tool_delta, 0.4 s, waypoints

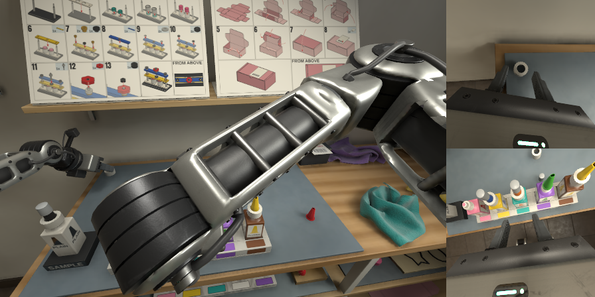R -63 295 183, -7 87 49, 99 0 14, 47. L -429 401 514, 8 74 66, 99 0 -12, 50. Base. Camera 451, 0 53 85, 100 0 0

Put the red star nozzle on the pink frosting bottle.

R544643487499490500496 L500500500 B500500500
